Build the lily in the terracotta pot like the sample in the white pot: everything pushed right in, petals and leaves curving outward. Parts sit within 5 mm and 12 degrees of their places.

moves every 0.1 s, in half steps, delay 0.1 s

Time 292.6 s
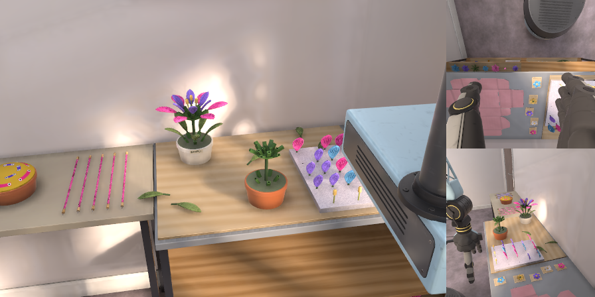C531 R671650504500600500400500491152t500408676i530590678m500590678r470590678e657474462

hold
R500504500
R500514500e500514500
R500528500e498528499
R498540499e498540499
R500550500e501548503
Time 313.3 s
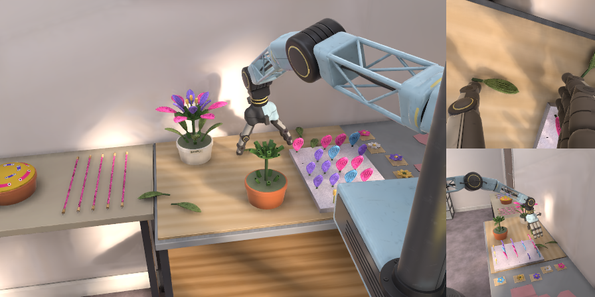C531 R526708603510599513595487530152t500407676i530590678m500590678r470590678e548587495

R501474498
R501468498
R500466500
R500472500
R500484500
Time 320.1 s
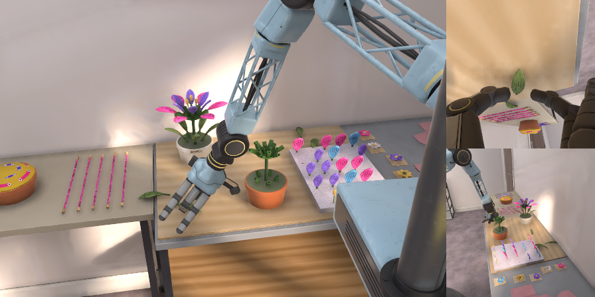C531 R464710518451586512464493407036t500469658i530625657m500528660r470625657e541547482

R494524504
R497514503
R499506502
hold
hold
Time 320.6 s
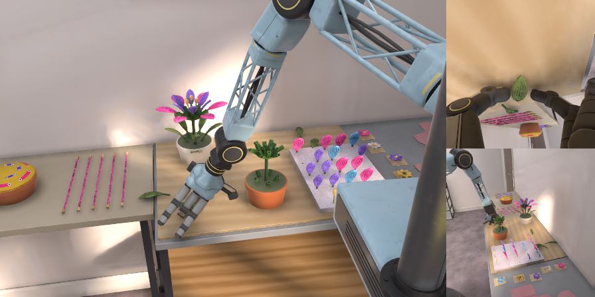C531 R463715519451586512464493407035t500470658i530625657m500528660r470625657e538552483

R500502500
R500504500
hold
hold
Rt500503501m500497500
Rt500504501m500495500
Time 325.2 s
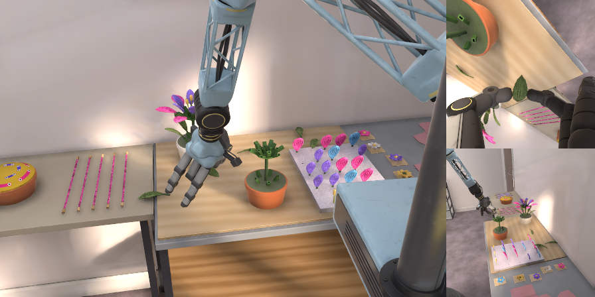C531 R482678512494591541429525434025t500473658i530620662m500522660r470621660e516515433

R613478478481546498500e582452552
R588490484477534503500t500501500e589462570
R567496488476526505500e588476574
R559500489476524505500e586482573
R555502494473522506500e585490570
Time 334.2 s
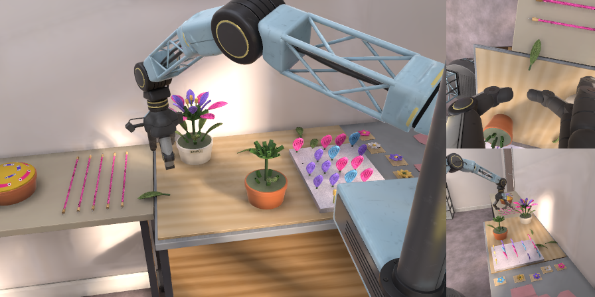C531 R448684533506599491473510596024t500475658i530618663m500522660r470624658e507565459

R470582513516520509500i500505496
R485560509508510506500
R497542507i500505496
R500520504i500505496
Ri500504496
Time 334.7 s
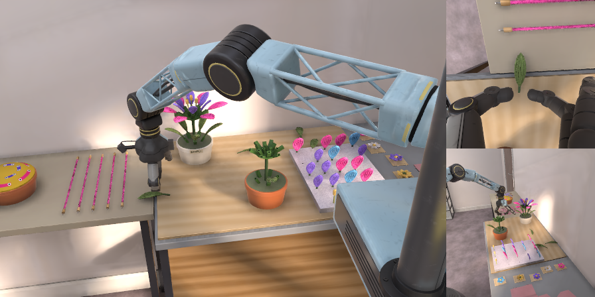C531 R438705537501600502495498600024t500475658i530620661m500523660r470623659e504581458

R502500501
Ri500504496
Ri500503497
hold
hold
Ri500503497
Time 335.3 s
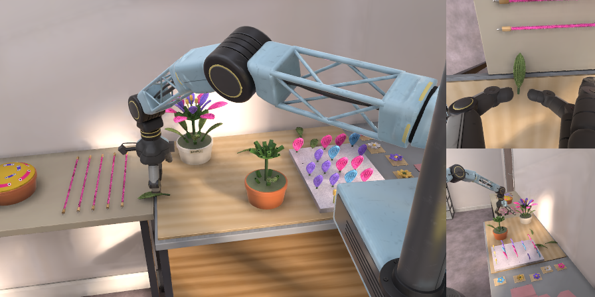C531 R438706537500600503495497600024t500475658i530621661m500523660r470623659e504581458

hold
Ri500503497
Ri500503497
Ri500503497
Ri500506494
R500504500
R500512500
R502522501
R502528501
R500532500
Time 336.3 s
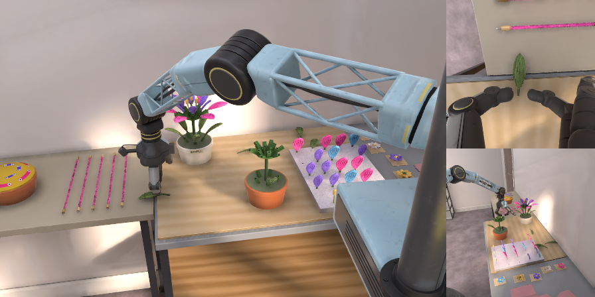C531 R438708537500600503495497600024t500475658i530619662m500523660r470623659e504583458

R500532500
R501528498
R500518500
R500510500
hold
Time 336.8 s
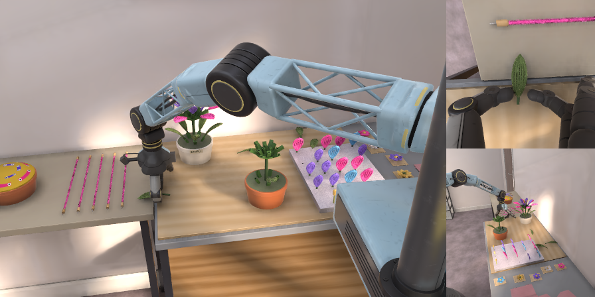C531 R438715537500600503495497600024t500475658i530619662m500523660r470623659e504590459

hold
hold
R501502498
hold
R500502500
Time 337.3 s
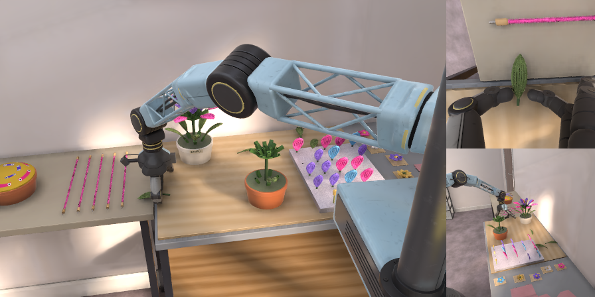C531 R438716537500600503495497600024t500475658i530619662m500523660r470623659e504591459

hold
hold
Rt500501501m500498500r500502498
Rt500504501m500495500
Rm500495500
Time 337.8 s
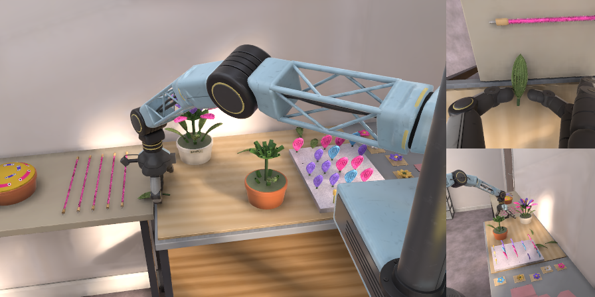C531 R438716537500600503495497600023t500475658i530619662m500522660r470623659e504591459

Rt500504500m500495500
Rt500504500m500495500
Rm500495500
Rt500504500m500495500
Rt500504500m500495500
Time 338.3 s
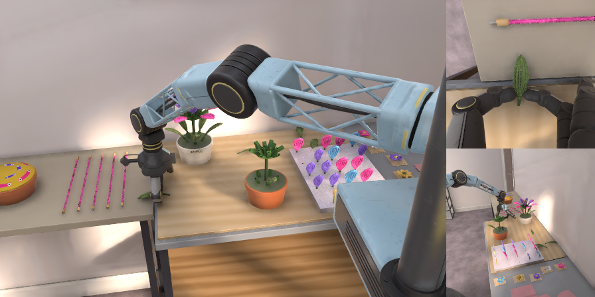C531 R438716537500600503495497600012t500480658i530619662m500515660r470622659e504591459

Rt500500499i500505496m500498498r500501498
Ri500503497r500499500
Ri500502498r500499501
Ri500500499m500499499
hold
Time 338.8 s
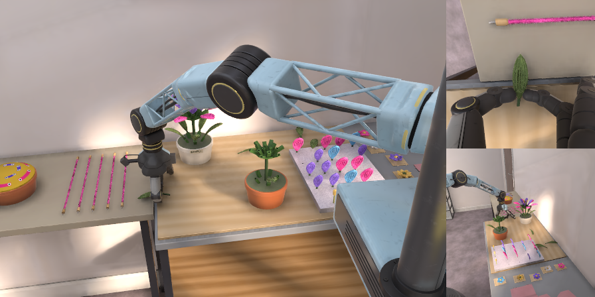C531 R438716537500600503495497600011t500480657i530618663m500514659r470618663e504591459

Rt500501501i500503498m500498500r500501499
hold
hold
R502498501t500501500r500499501
R502496501r500498501
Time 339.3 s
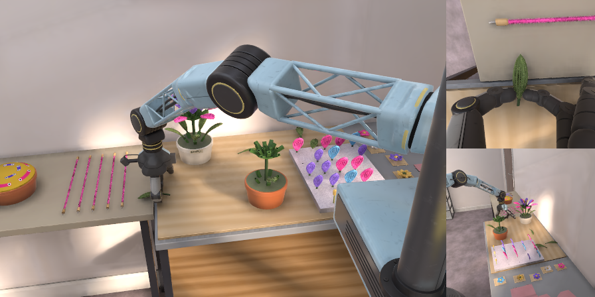C531 R438716537500600503495497600010t500480658i530619662m500514660r470620661e504591459

R500488500
R501478498
R501468498t500502500i500499500m500498499r500498501
R500460500e493468490
R500456500i500505495m500499500r500508494
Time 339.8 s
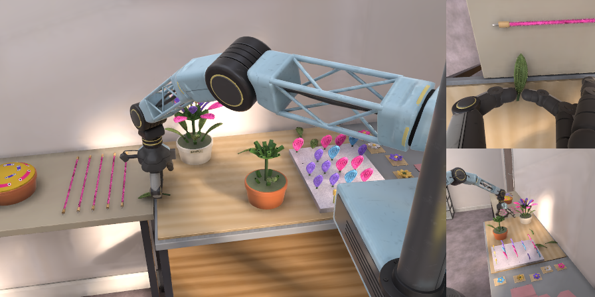C531 R438711537500600503495497600007t500481658i530619662m500512659r470616663e504586459

R500458500t500504500m500496501
R501466503t500505500
R502478501t500505500m500496500
Rt500505500
Rt500504500
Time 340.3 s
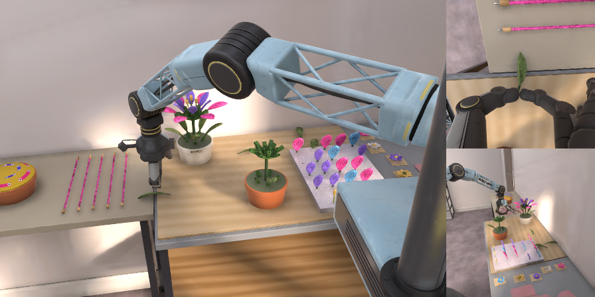C531 R438703537500600503495497600000t500486658i530624657m500508660r470625657e503579457

R500500500t500504500i500501500m500499500
Rt500500499m500498499
Rt500500499i500496503m500497499r500497502
R492492499497500501500t500500499i500495504r500496503
R481488498494500499500i500495504r500496503
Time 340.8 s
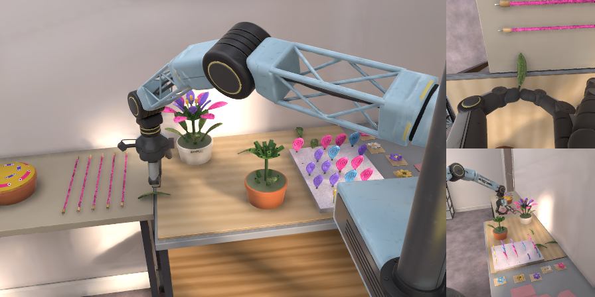C531 R438703537500600503495497600000t500487658i530624657m500508660r470624658e503579457

R468498494500500496500i500495504r500495504
R462514492505500493500r500495504
R471518491503502499500i500496503
R490512498496506505500r500497502
R501504503495504507500
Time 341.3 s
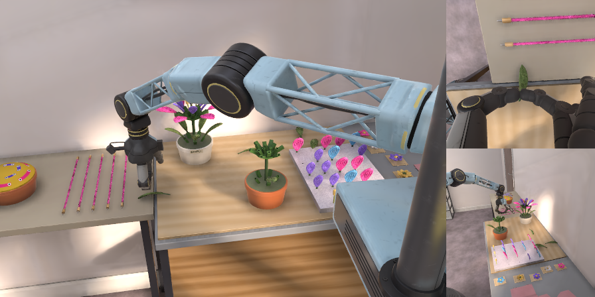C531 R431704536503600503495497600000t500487658i530617663m500507660r470617663e503589457

Ri500499501r500499501
R498498499499500502500
hold
hold
hold
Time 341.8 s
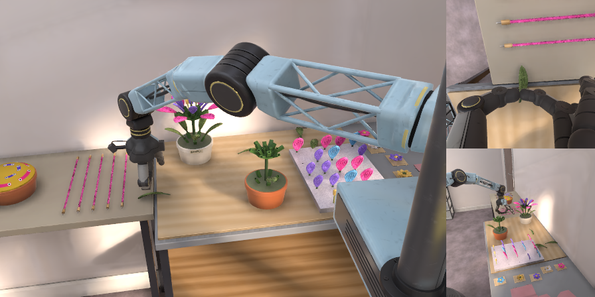C531 R431704536500600500497500600000t500487658i530616664m500507660r470616664e504589458

hold
hold
hold
R500516504
R500530511
R501534513500502500500
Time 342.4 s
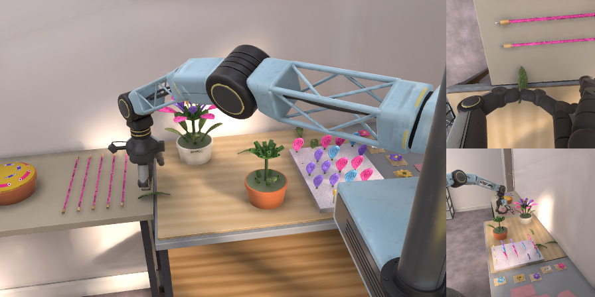C531 R431706536500600500497500600000t500487658i530615664m500507660r470615664e504591459

R500524511
R500518504
R501516503
R501510498
R501506494
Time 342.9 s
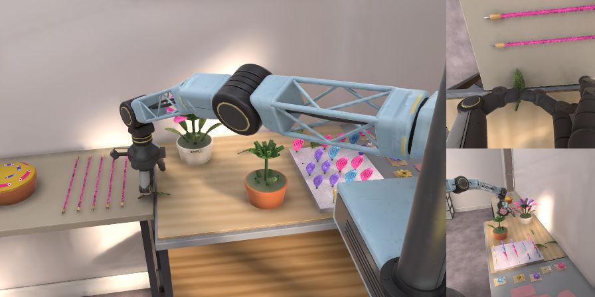C531 R430712538500600500498500600000t500487658i530615664m500507660r470615664e507602461

R500502491
R502504490
R501502492
R501504494
R500502496
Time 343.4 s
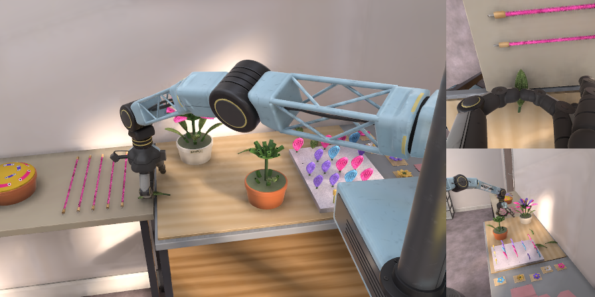C531 R431713536500600500498500600000t500487658i530615664m500507660r470615664e505599460

hold
hold
R500500500
hold
R500498500
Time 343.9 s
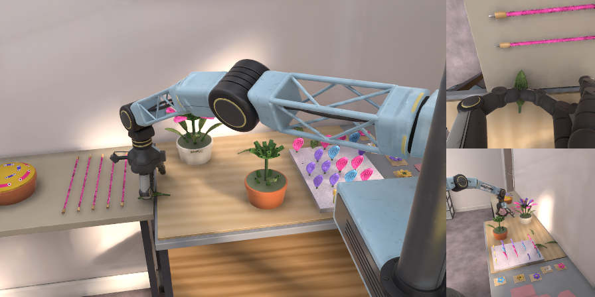C531 R431713536500600500498500600000t500487658i530615664m500507660r470615664e505599459

R500494500
R500492500
R502488501
R503482499
R500472500
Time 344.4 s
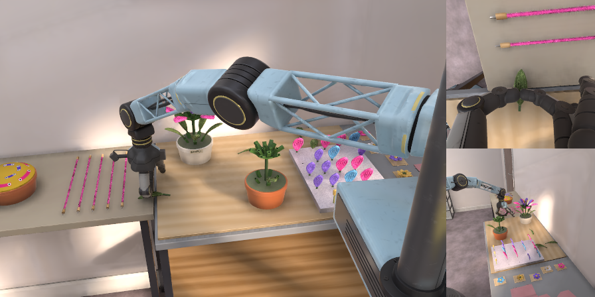C531 R431711536500600500498500600000t500487658i530615664m500507660r470615664e505597459

R500466500
R500468500
R501478498
hold
hold
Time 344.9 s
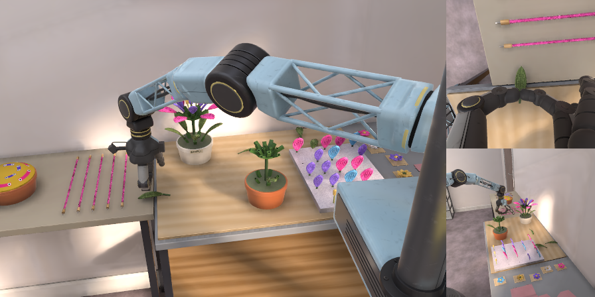C531 R430705536499600500498500600000t500487658i530615664m500507660r470615664e504590458

R502500501
hold
hold
hold
R503504503504498502500t500499500i500501499m500500499r500501499
R505506504508496506500t500492501i500504497m500508500r500504497
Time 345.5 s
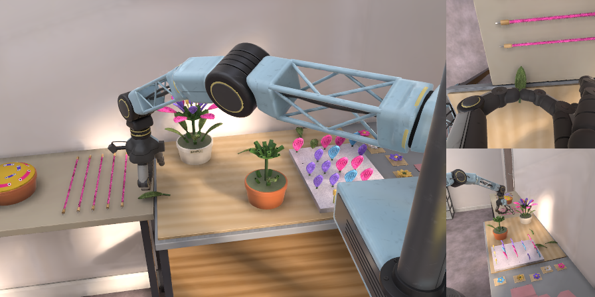C531 R430705536500600500498500600000t500487658i530615664m500507660r470615664e504590458

R505506504506496507500t500485502i500508494m500517500r500508494
R504504502501500507500t500484500i500508493m500519500r500508493
R504506502
hold
R500498500499500502500m500503500
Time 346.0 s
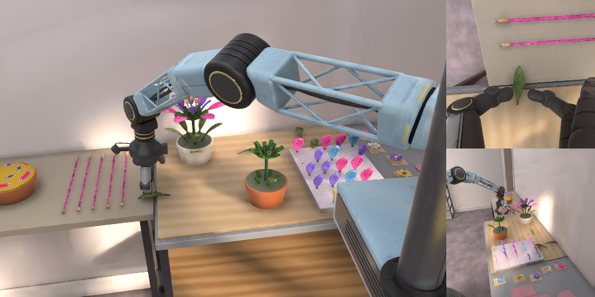C531 R431706537495600503497497600025t500474659i530623659m500523660r470623659e504585458

Ri500503497
Ri500503497
Ri500503497
Ri500506494
hold
hold
